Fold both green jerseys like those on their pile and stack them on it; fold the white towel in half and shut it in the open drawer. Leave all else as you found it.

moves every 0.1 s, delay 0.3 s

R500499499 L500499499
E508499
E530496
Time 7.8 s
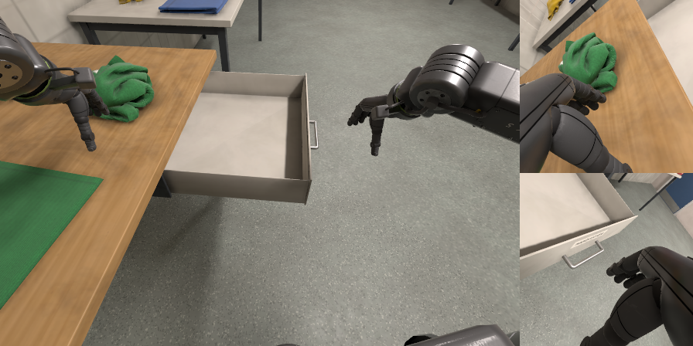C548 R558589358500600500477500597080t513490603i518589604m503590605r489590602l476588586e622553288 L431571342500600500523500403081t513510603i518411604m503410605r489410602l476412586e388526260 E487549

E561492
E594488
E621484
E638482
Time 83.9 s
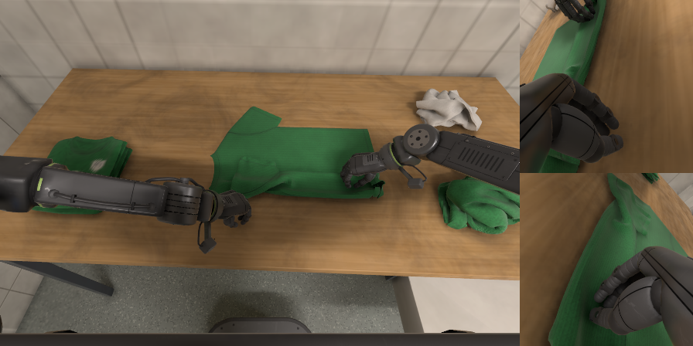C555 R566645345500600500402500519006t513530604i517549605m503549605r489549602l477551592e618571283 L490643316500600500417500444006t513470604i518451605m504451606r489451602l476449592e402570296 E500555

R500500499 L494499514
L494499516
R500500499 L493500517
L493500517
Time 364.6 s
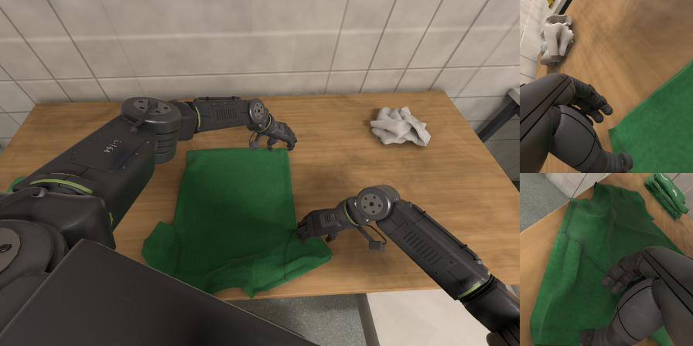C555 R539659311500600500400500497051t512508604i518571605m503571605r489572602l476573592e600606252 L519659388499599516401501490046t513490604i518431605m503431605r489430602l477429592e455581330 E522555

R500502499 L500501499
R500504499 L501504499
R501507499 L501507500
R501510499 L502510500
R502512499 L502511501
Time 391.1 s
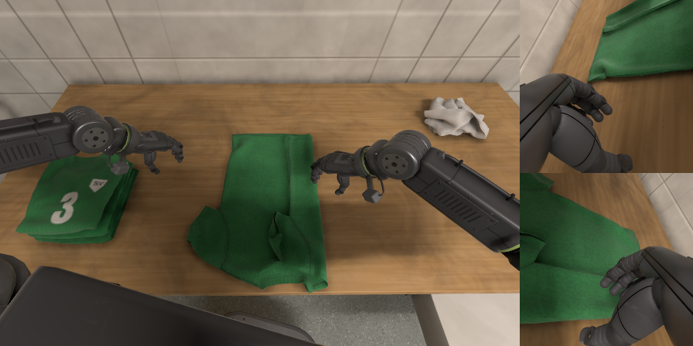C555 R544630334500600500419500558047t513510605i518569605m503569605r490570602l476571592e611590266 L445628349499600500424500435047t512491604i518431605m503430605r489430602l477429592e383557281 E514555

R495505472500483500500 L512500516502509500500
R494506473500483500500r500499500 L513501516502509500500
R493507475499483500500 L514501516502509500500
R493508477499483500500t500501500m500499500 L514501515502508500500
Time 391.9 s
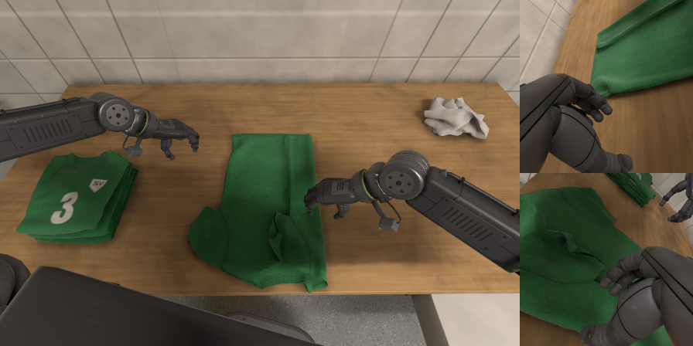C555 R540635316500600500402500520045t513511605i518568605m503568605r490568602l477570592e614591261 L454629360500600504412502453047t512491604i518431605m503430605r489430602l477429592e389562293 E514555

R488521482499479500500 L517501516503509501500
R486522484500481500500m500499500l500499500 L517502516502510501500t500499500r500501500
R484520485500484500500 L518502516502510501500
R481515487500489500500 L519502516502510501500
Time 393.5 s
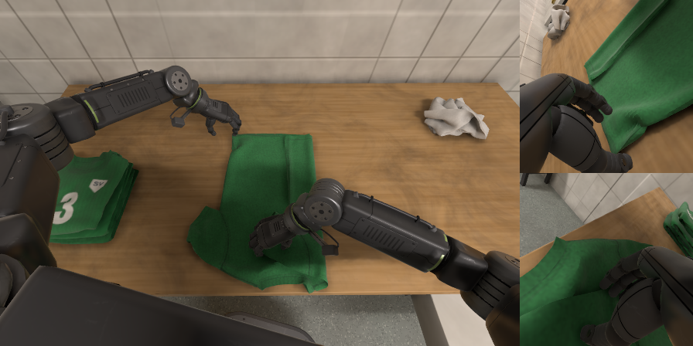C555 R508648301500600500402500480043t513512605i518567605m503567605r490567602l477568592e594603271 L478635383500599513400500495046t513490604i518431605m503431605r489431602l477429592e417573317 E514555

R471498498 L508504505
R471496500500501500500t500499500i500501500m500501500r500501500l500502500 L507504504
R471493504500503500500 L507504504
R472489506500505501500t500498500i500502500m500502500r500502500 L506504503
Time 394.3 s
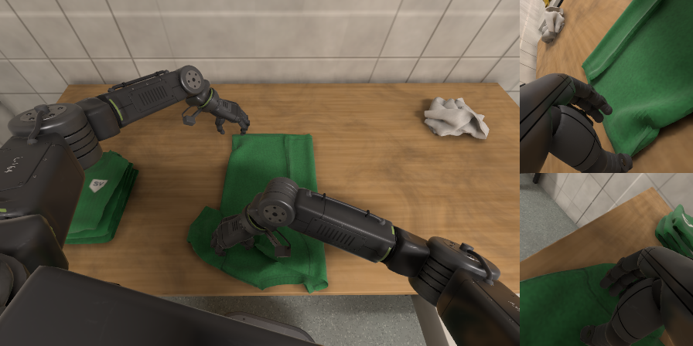C555 R488646301500600499401500484045t513510605i518568605m503568605r490569602l477571592e579606277 L482638386500599514400500499046t513490604i518431605m503431605r489431602l477429592e425575320 E514555

R473490512500505500500 L504504501
R474492512501505500500t500498500m500502500 L504503500
R476493512501505501500 L504503500
R479494510501504501500r500501500e481493510 L503502499
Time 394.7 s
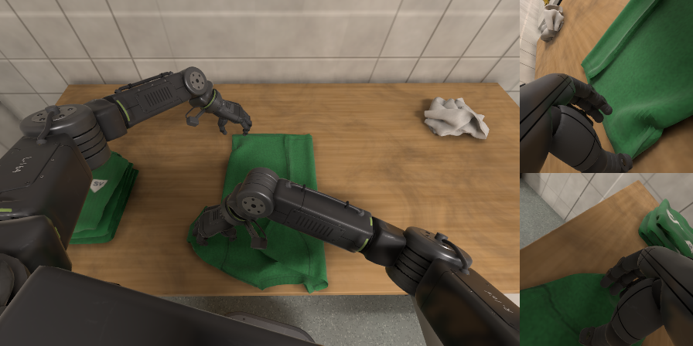C555 R477641306501600499400500491049t513509605i518570605m503570605r490571602l477573592e568605282 L484640388500599514400500499046t513490604i518431605m503431605r489431602l477429592e428576320 E514555

R484496509e486491510 L502502499
R489497506500502500500e491491509
L501500499
hold
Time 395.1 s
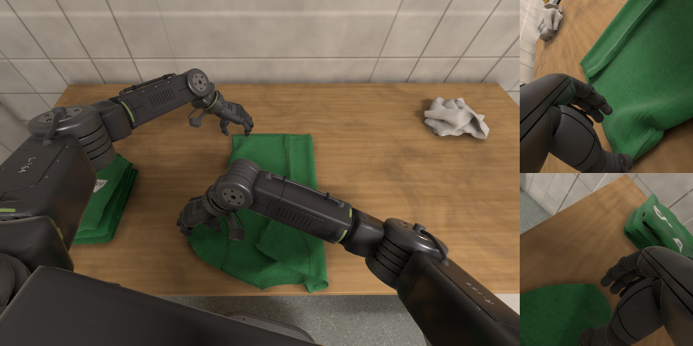C555 R469639310500600500400500496051t513507605i518571605m503571605r490572602l477573592e561603286 L485641388500599514400500498046t513490604i518431605m503431605r489431602l477429592e429577321 E514555

hold
hold
R500502498 L501500499500501500500i500501500l500501500
R499504498e500496503 L501503499t500499500r500501500
R498508498501500500500e500495504 L501506499m500501500
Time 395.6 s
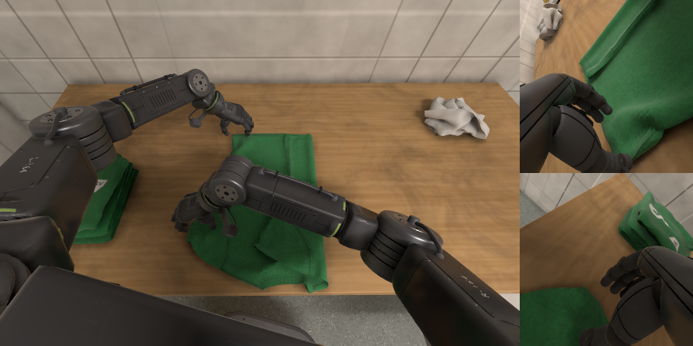C555 R468639311500600500400500497051t513507605i518571605m503571605r490572602l477573592e559601287 L485641388499599514400500498046t513490604i518431605m503431605r489431602l477429592e430577321 E514555

R497511498e499494504 L501507500m500501500l500501500
R496513497e498494504 L501509500t500495500i500503500m500502500
R495514496e497494505 L501510500t500499500i500502500r500501500
R495515497e496497503 L501511500t500495500i500503500l500501500
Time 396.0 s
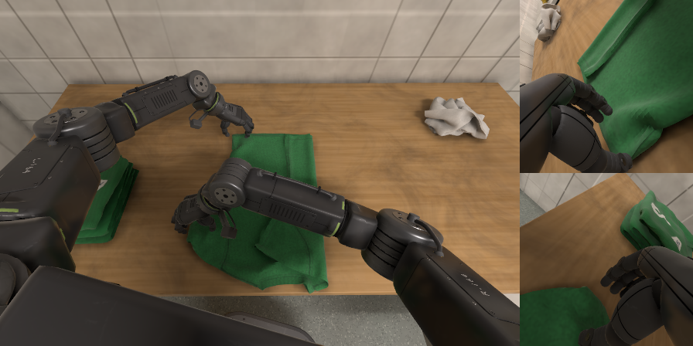C555 R467642311500600500400500497051t513507605i518571605m503571605r490572602l477573592e559600288 L485643388500599514400500499045t513489604i518432605m503432605r489432602l477430592e431578321 E514555

R495513497e495500500 L502510500t500499500i500501500r500501500
R496510497e496502498 L501508500t500501500m500501500
R498508497 L501505499t500502500i500499500
R499505498
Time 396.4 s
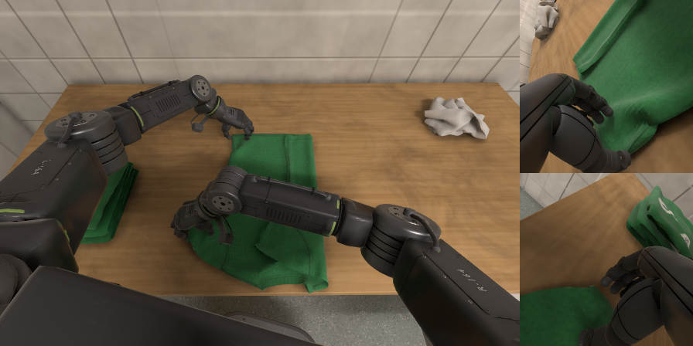C555 R465647310500600500400500497051t513507605i518571605m503571605r490572602l477573592e558599289 L485647389500599514400500499039t513485604i518435605m503433605r489433602l477431592e434580321 E514555

hold
L500500499
hold
hold
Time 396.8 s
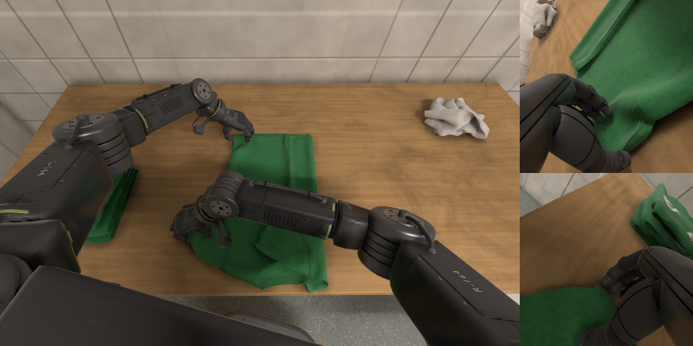C555 R464649309500600500400500497051t513507605i518571605m503571605r490572602l477573592e557600288 L486649389500599514400500499041t513487604i518434605m503434605r489433602l477431592e435581321 E514555

hold
hold
hold
L500498498
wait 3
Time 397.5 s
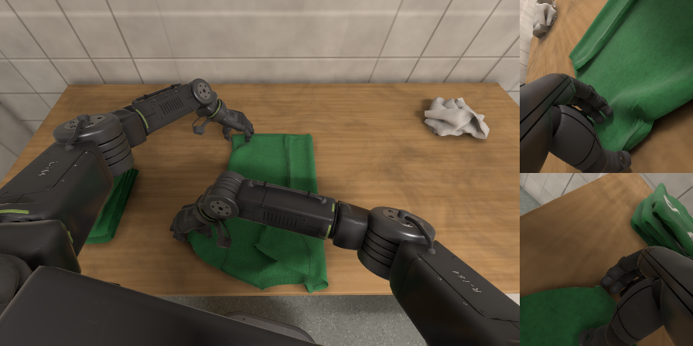C555 R464649309500600500400500497051t513507605i518571605m503571605r490572602l477573592e557600288 L485649389500599514400500499041t513487604i518434605m503434605r489433602l477431592e436581321 E514555

hold
R501500499 L501500498
R501501499 L501501498
R501502499 L501502499
R500502499 L500502499
R500502499
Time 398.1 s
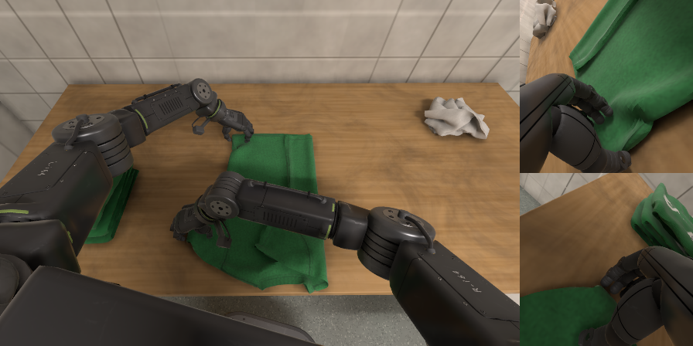C555 R464650310500600500400500497051t513507605i518571605m503571605r490572602l477573592e557600288 L485649389500599514400500499041t513487604i518434605m503434605r489433602l477431592e435581321 E514555

R500502499 L500501498
R501502498 L501501499
R501502498 L501502499
R501502499 L501502499
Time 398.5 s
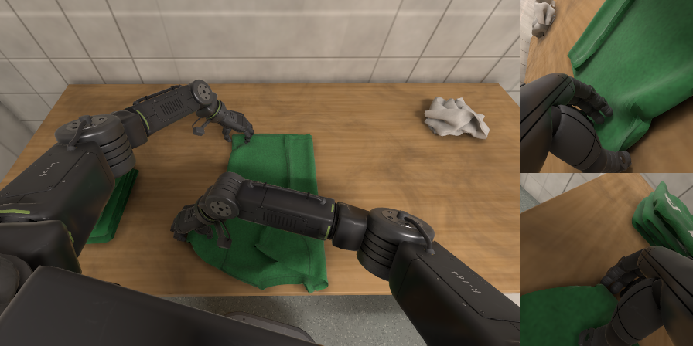C555 R464651310500600500400500497051t513507605i518571605m503571605r490572602l477573592e557600288 L485650389500599514400500499041t513487604i518434605m503434605r489433602l477431592e436582321 E514555

R501502499t500502500i499499500m500499500r500496500l500496500 Lt500497500i500501500m500501500r500505500l500504500
R502502499t500507500i499496500m500498500r500493500l500494500 L501502498t500492499i500503500m500502500r500507500l500506500
R503502499t500500499i500499500m501500500r500497500l500498499 L502501499t500498500i500501500m500501500r500504500l500503500
Rt501511499i500494499m500497499r500496500l500497499 L502501499t501492499i500505500m500503500r500504500l500504500
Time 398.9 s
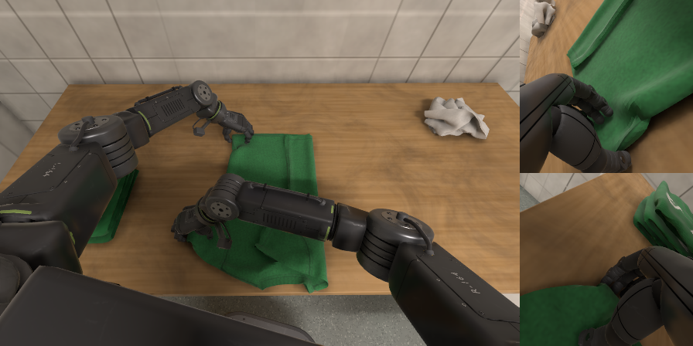C555 R464651310500600500400500497051t512507605i518571605m503571605r490571602l477572592e557600288 L485651390500599514400500499040t513487604i518434605m503434605r489434602l477432592e437582321 E514555

R503502500500500501500t500501500i500498500m500498500r500501500l500501500 L502501499t501486497i500509499m500505499r500503500l500503500
R503501499t501508500i500496500r500497500l500497500 L502501499t502480494i500511498m500507498l500504500
R503501499t502520497i500491499m500494499r500496500l500496500 Lt501481494i500512498m500507498r500504500l500504500
R503502499t503531492i500484497m500491498r500495500 L501501499t500492498i500507499m500505499r500504500l500505500
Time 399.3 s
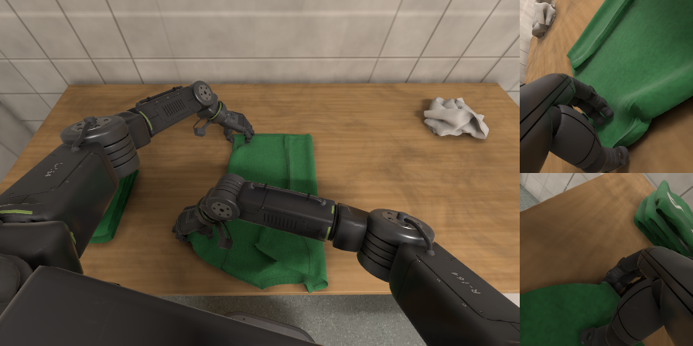C555 R465651310500600500400500497043t512511604i518566605m503569605r490566602l477568592e557601288 L486651390500599514400500499028t513478604i518438605m503437605r489440602l477438592e438582321 E514555

R503502499t503531490i500484496m500490498r500495500l500496500 L502501498t499501502i500503501m500503501r500505500l500505500
R503501499t501517494i500489498m500492499r500493500l500494500 Lt499507504i500500501r500504500l500504500
Rt500505499i500496500r500495500 L502501498t499507503i500499501
R503500499t499494503i500501501m500500501r500499500l500499500 Lt500508502i500496501m500499500r500499500l500499500
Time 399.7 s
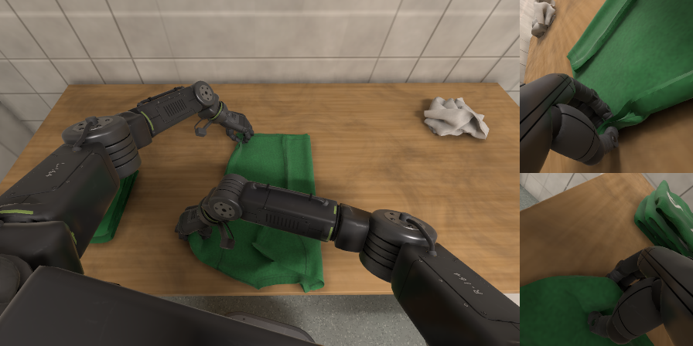C555 R465652310500600500400500497014t514531601i518555603m503562604r490563602l477564592e558601287 L486651390500599514400500499005t514463599i518447603m503444603r489444602l477442592e438582321 E514555

R503501499t499485505i500506502m500503502r500502500l500502500 L502501499t500509502i500495502m500498501r500497500l500496500
R503502499t499482505i500507502r500503500l500503500 L502501499t500509502i500494502r500496500
R504502500t499484504m500501501r500501500l500501500 L503501499t500505501i500495502m500500501r500498500l500498500
R504502500t499486503i500505501l500499500 L503501498i501494501
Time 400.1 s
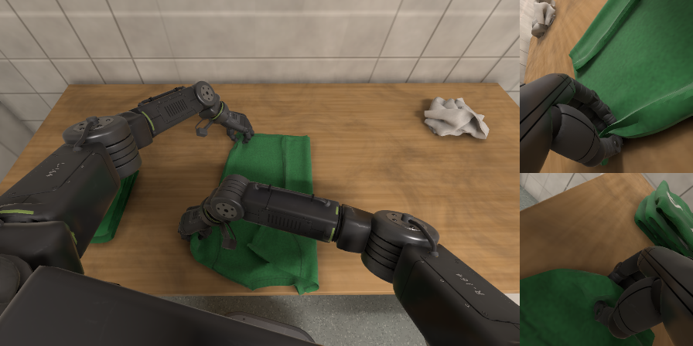C555 R466652310499600500400499497010t513533601i518554604m503558604r490559602l477560592e559601287 L487651390500599514400500499014t513473603i517449604m503444604r489445602l477444592e439583322 E514555

Rt499489502i500502500m500498500r500497500l500497500 L503501499t500497500i500497501r500505500l500505500
R504503500 L503501499t500491498i500501500m500502499r500506500l500506500
R505503500t500497501m501500500r500495500l500496500 L503501499t501483495i500505499m500504498
R505502500t501510498i500494499m500498499r500496500l500496500 L503501499t502476490i500510497m500506497r500503500l500503500
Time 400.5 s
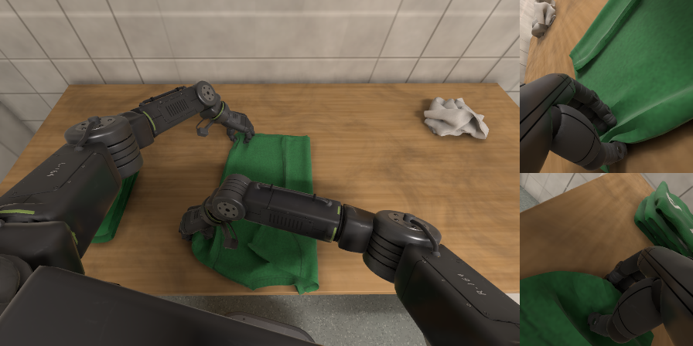C555 R467651310499600500400499497023t513523604i518559605m503559605r490559602l477561592e560601288 L488651390500599514400500499019t513477604i517447604m503444605r489444602l477442592e439583322 E514555

R505502500t502521493i500488497m500495498 L503501499t503476489i500511496m500507498
R504502499t503528488i499483495m500492498r500498500l500498500 Li500511496r500502500l500502500
R503501499t503523489i499486495m500493498r500498500l500498500 L502501498t503481491m500505499
R503500499m500494499r500497500l500497500 L503501498i499513495m500505498r500503500l500502500
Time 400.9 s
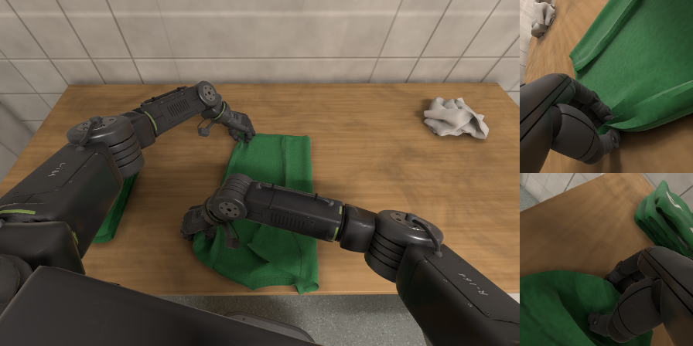C555 R468652310500600500400500497012t513531602i518554604m503556604r490554602l477556592e560601287 L488651390500599514400500499002t513464601i518451603m503449603r489449602l477448592e440583322 E514555

R503500499t503517492i500488496r500497500l500496500 Lt502480490m500506498l500502500
R503501499i500487496m500495499r500497500 L504501498r500502500l500502500
R503501499t503518491i500486495m501494498r500497500l500497500 Lt503479489i499515495m501507498r500502500
R504502499t503518490i499484495r500497500l500497500 L503501498l500502500
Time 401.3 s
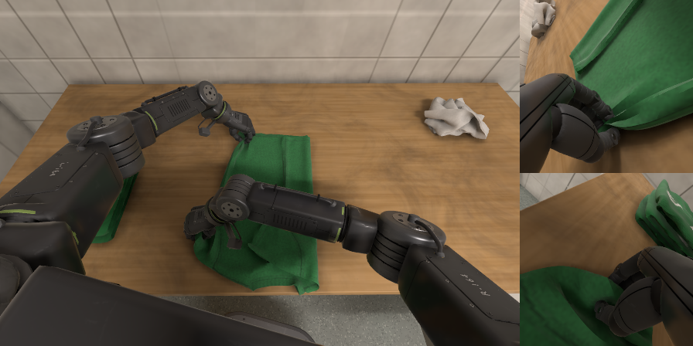C555 R469652310500600500400500497001t513538600i517551604m503552603r490552602l477554592e561601287 L489651390500599514400500499001t514463601i518450604m503449604r489451602l477450592e440583322 E514555

R504502499m501493498r500497500
R504502500 L503502498t503478488i499516494m500507497r500502500
R505502500t503519490i500483494l500499500 L503502498t503477488l500501500
Rt503520489m500493497r500499500l500499500 L503501498m500507497
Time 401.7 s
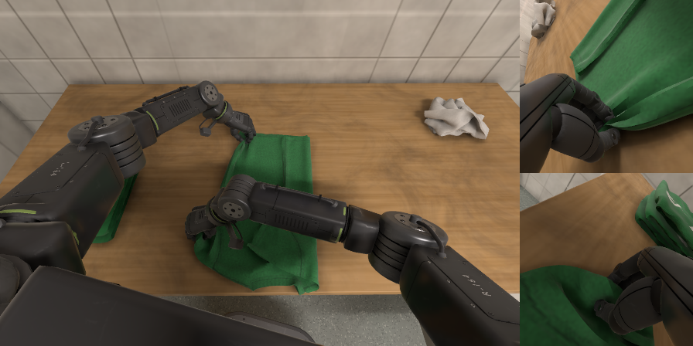C555 R469652310499600500400499497000t514539601i517552605m504551604r490548602l477550592e562601287 L490651390500599514400500499001t514464602i518451605m504450605r489453603l477452592e440583322 E514555

R504502500r500499500 Lm501508497l500501500
Ri499482493r500498500l500499500 L502502499i498517493
Rm500492497l500499500 Lt502476487r500501499l500501500
L502501498
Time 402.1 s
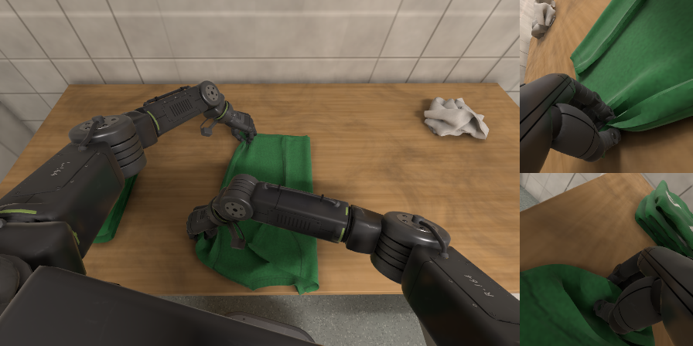C555 R470652310499600500400499497000t514539601i518552605m504550604r490547602l477548592e563601287 L490651390500599514400500499001t514464602i519451605m503451605r489455603l477453592e441583322 E514555

Rt503521488 Lr500501500
L501501499l500501500
hold
Rl500499500
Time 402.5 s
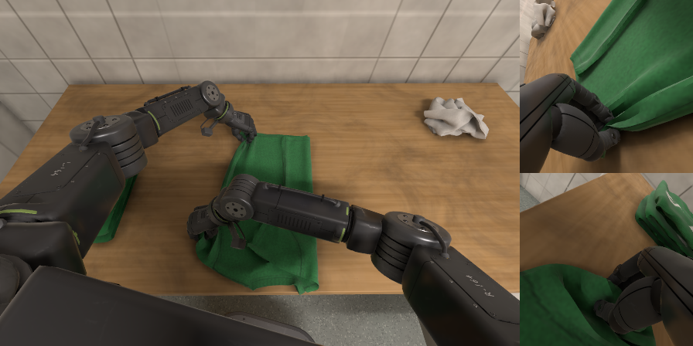C555 R470652310499600500400499497000t514538601i517552605m504550605r490545602l477547592e563601287 L490651390500599514400500499000t513464602i517451605m504451605r489455602l477454592e441583322 E514555

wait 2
R502498500 L501500499m500508496
R502494500 L501499499
R502488499 L501497499500500501500
R503482498500500501500i500482493 L501495498500500502500
R504478498 L501493498
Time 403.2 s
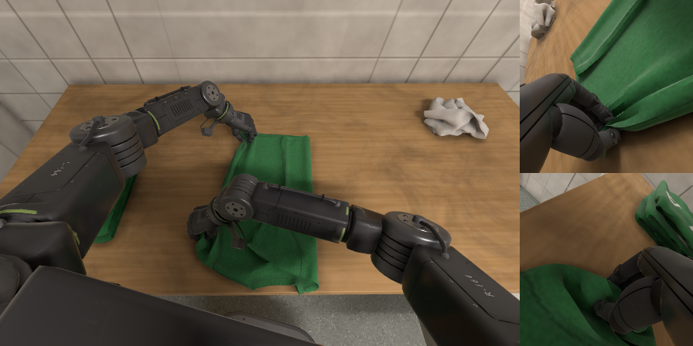C555 R471651310499600500400499497000t514538601i517552605m504550605r490545602l477547592e563601287 L490651390500599514400500499000t513464602i517450605m504451605r489456603l477455592e441582322 E514555

R506476498500500502500 L502491498501499503500i500518492
R508476498500501502500i498482493m500492497r500499500 L503491498501499503500
R510476498500501503500t502522488 L503491499500500504500
R513477498500501504500 L504492499500500504500t504476487
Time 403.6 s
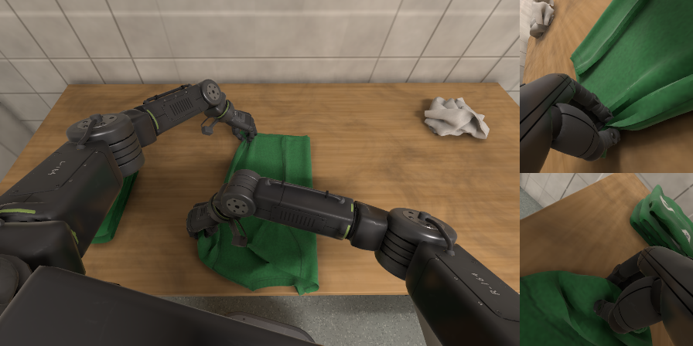C555 R471645309499600500400499497000t514538601i519551605m504550605r490545602l477546592e566599288 L490650389498599514400498499000t513463602i516450605m504451605r489456603l477455592e439581322 E514555

R516478499500501504500i499481492l500499500 L505492498500500504500
R518480498500501504500m501492496 L506492498500501504500
R520483498500501505500r500499500 L507492497500501505500
R522486498500501505500t503523487 L507493497500501505500r500501500
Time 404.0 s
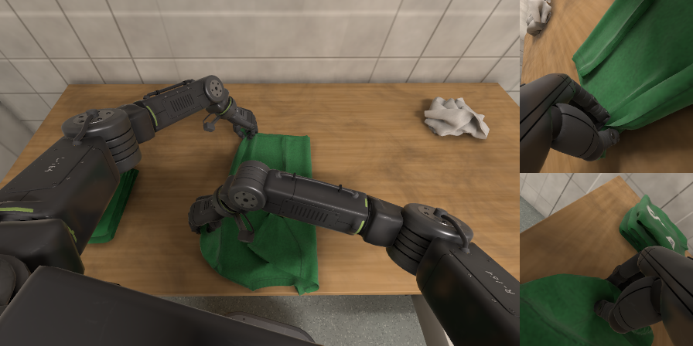C555 R475637309495600500400495498000t513538602i517551606m503549605r490545602l477546592e571597288 L491647390493599514400494499000t512463602i514450605m504451605r489456603l477455592e439579323 E514555

R524489497499501505500 L508494498500500505500
R525491497499501505500 L508495498500500505500
R526493497499501505500m500491496 L508496498500500505500
R526496498500501504500 L508497498500501505500
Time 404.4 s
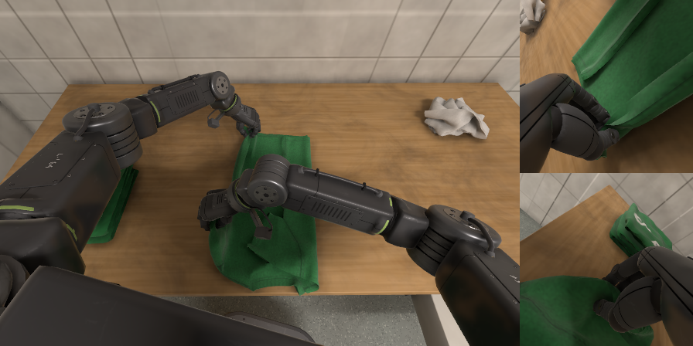C555 R481631309489599501401489500000t514539602i520551606m504549605r490544603l477546592e580597286 L493645389488598514401488500000t512463602i514450605m504451605r489456603l477455592e441577324 E514555

R526499498500501504500 L508498498500501505500
R526503497500501503500 L507499498500501504500
R526506497499502503500 L508500498500500504500
R526508497499502503500 L507500498500500504500
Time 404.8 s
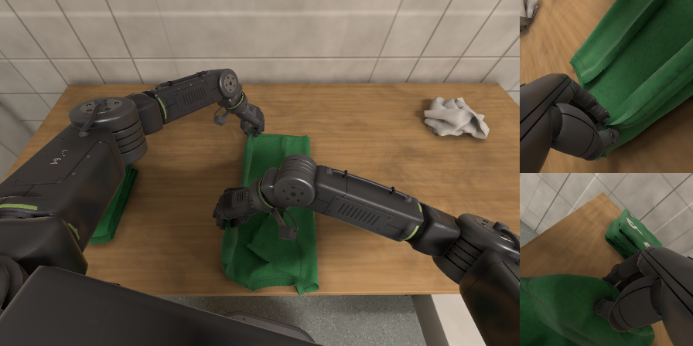C555 R490629309483599500401483501000t515539602i520551606m503549605r490544603l477546592e589597281 L496644389482597514402482500000t512463602i514450605m504451605r489456603l477455592e444575325 E514555

R525510498 L506500498500500504500
R523512498499502502500 L506501498500500503500
R520513498 L506501498500500503500
R518515497500501501500 L505502499500500503500
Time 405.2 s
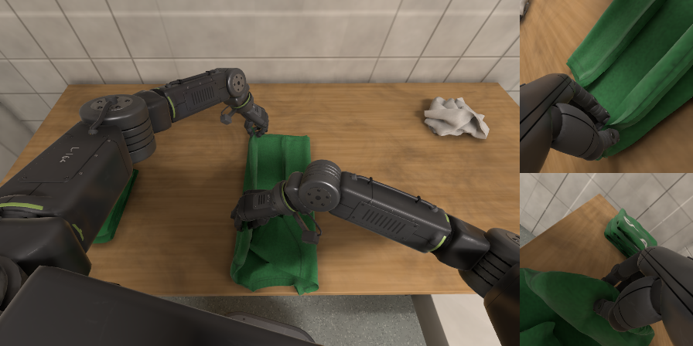C555 R499631308479598500402479503000t515539602i520551606m503549605r490544603l477546592e597597275 L498644389477597513403477501000t513463602i514450605m504451605r489456603l477455592e448575326 E514555

R517517497500501501500 L505503499
R516518498500501501500 L504503498500500502500
R513518498 L504504498500500502500
R510515498
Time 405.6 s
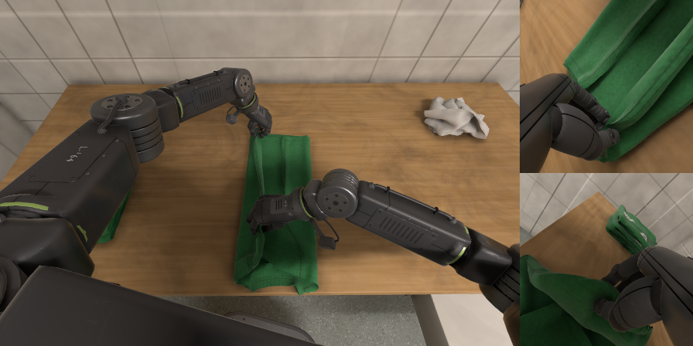C555 R505635308478597500403478505000t515539602i520551606m503549605r490544603l477546592e601598271 L500645389474596513403474501000t513463602i514450605m504451605r489457603l477455592e451575326 E514555

R507512498500501500500 L501502499
hold
R501503499 L500500498
hold
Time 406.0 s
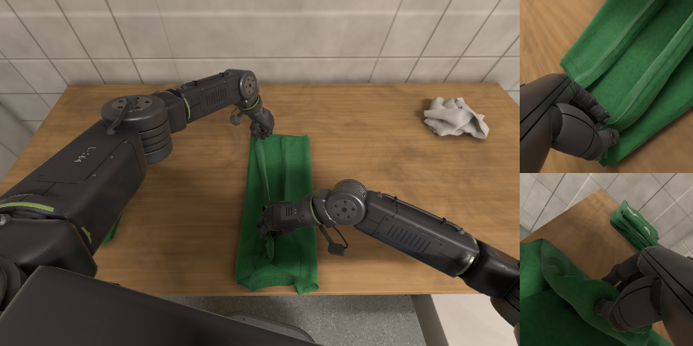C555 R510642308477597500403477506000t514539602i520551606m503549605r490544603l477546592e603599266 L501646389472595513404472501000t513463602i514450605m504451605r489457603l477455592e454576326 E514555

hold
hold
hold
hold
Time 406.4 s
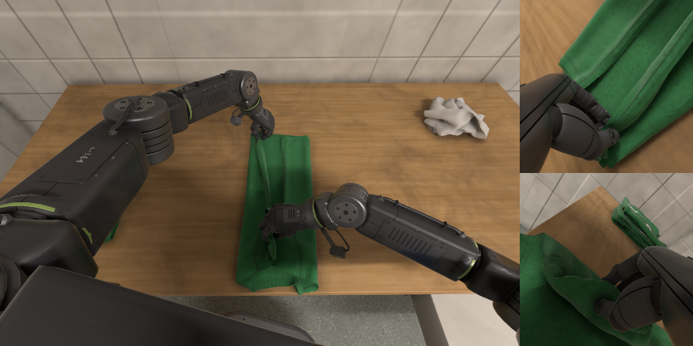C555 R511644307477597500403477507000t514539602i520551606m503549605r490544603l477546592e603599265 L501647389472595513404472501000t512463602i514450605m504451605r489457603l477455592e454576326 E514555

R499499499
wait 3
R499500499500500499500 L499499498500500499500
R498500499500500498500 L498499498500500496500
R497501499500500495500 L497500498500501494500
R496501499500500494500 L497500498500501492500
R496502499500499493500 L496500498500501490500
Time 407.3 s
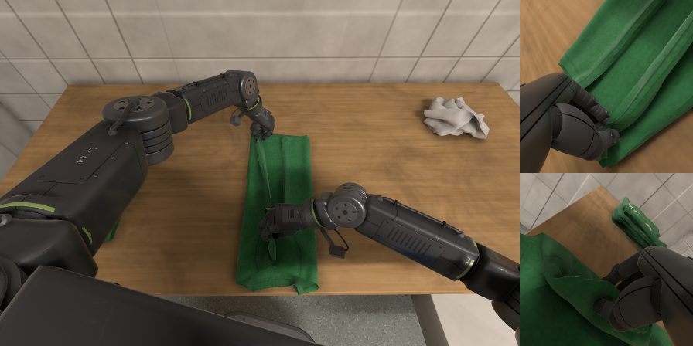C555 R510644307478597500403478507000t514539602i520551606m503549605r490544603l477546592e603599266 L501647389474596513404473501000t512463602i514450605m504451605r489457603l477455592e453576326 E514555

R496502498500499492500e494495512 L497500498500501489500
R497502498500500493500 L497499499501501490500
R498501499500500494500t502522487 L498499498501501491500t504479489i502517494m500507497
R499500499500500495500t501516492i497484494m501493497r500501500l500501500 L498499498500501492500t503484493i503514496m500506498
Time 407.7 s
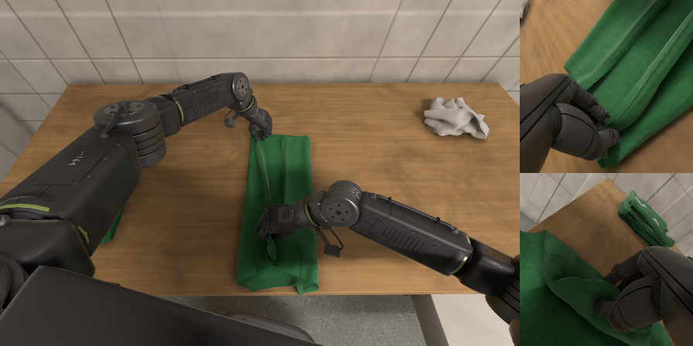C555 R510645307485599500401485506000t514539602i520551606m503549605r490544603l477546592e601599269 L500647389484598513401484502000t512463602i514450605m504451605r489457603l477455592e449578325 E514555

R500500499500500495500t499501500i498493498m501498499r500505500l500505500 L499499498500501492500t502487494i503512496m500505498
R501500498500500496500t498490502i498499499m500502500r500506499l501506500 L499499498500500493500t501491497i502509497m500503499r500498500l500499500
R501500498500500497500t499489502m500502500r500506500l500506500 L500499499501500494500t499500500i500504498m500500499r500495500l500496500
R502499498501500497500t499485502i499504499m500506500r500507500l500507500 L501499498500501494500t499509501i500498499m500496500r501493499l500494500
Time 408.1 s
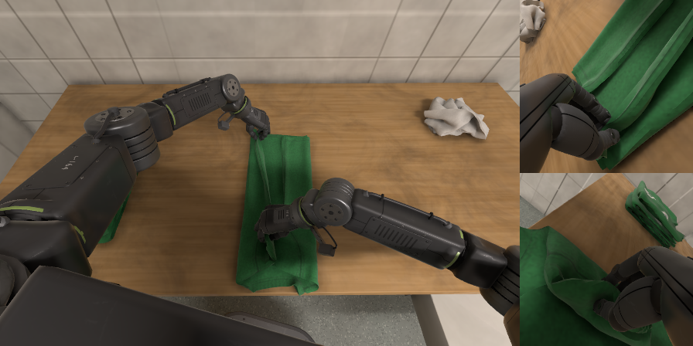C555 R509645307492600499400492506000t514538602i519551606m503549605r490545603l477547592e600598271 L500647389495599514400494504001t514464603i517450606m503451605r489457603l477455592e446580324 E514555

R502499498501500497500t499492501i500503500m500503500r500503500l500503500 L502499498500501494500t499508502i500499500m500498500l500494500
R504500499500501497500t500492500i500507500m500506500r500507500l500507500 L502499498500501494500t499513501i500494500m500494500r500493500l500495500
R504500499t500498500i500503501m500502500r500503500l500503500 L503498498500500495500t499506501i500497500m500498500l500495500
R505500499500501498500t500495500i500506500m500506500r500507500l500507500 L503499498500500496500t500506500i500494500m500495500r500493500l500494500
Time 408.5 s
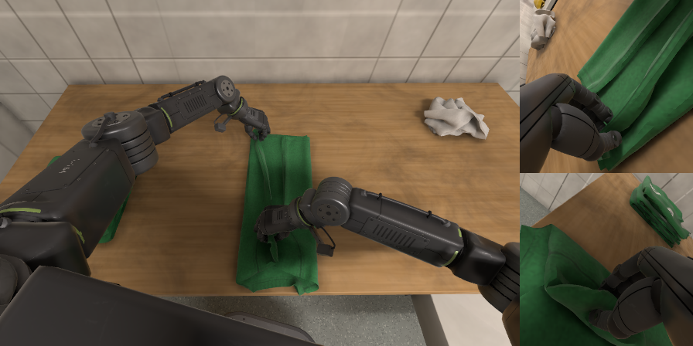C555 R510645307496600500400496506016t512524605i518553605m503553605r490553602l477555592e600597272 L501647389502599514400502504008t513470604i518450605m503449605r490451602l477449592e445582323 E514555

R505499498t500498500i500503500m500503500r500503500l500503500 L504499498500501497500t500501500i500498500m500498500r500497500
R506499498t500495500i500506500m500506500r500506500l500506500 L504499498501501497500t500504500i500495500m500495500r500495500l500494500
R506499498500500499500t500498500i500502500m500502500r500502500l500502500 L504499498t500502500i500498500m500498500r500498500l500497500
R505500498t500496500i500504500m500504500r500504500l500505500 L504498498t500504500i500497500m500497500r500497500l500496500
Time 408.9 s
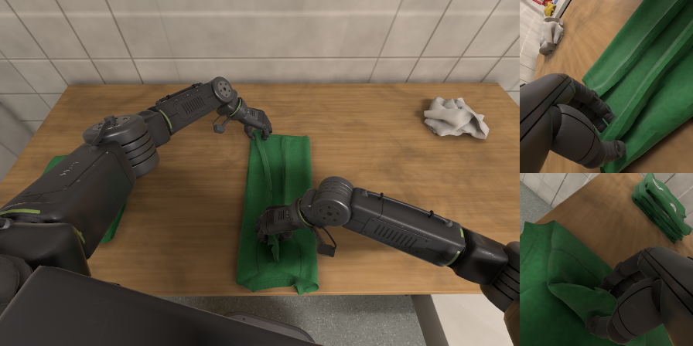C555 R512645307499600500400499507026t512520604i518558605m503558605r490559602l477560592e600597272 L502647389508599514400507505020t512477605i518444605m503444605r490444602l477443592e446583322 E514555

R504500499m500503500l500503500 L503498499500500499500t500502500i500498500r500498500
hold
Rr500501500
L500499498
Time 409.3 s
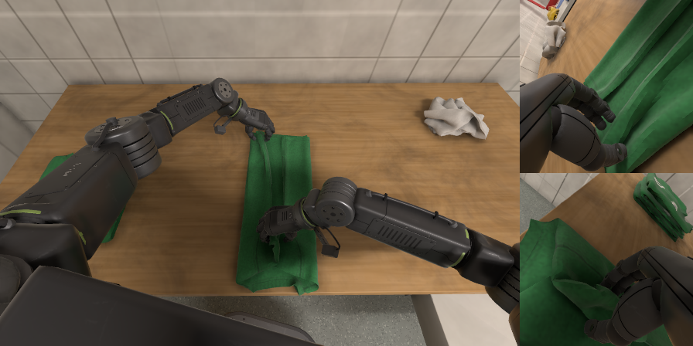C555 R513645307499600500400499507033t512517604i518562605m503562605r490563602l477565592e602596271 L503647389510598514401509505027t512480604i518441605m503441605r490441602l477439592e446584322 E514555

hold
hold
hold
R505500497 L504499498
R511500495 L508499499501500499500
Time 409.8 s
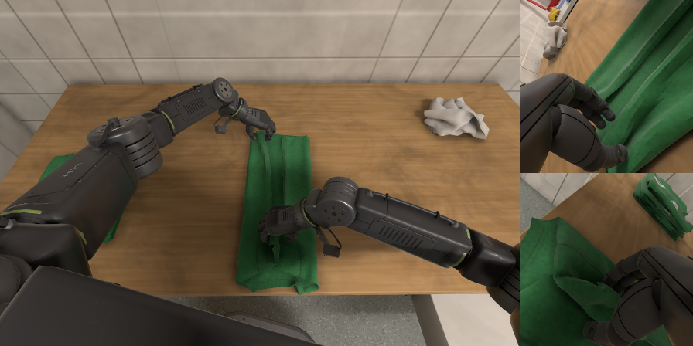C555 R514645307499600500400499507035t512516604i518563605m503564605r490564602l477566592e602596271 L503647389510598514401509505028t512481604i518440605m503441605r489440602l477438592e447584322 E514555

R520500494500501500500 L514499499
R526500493 L517499498502501499500
R531500492500501499500 L520498497502501499500
R533501492500501499500 L520498497502500498500
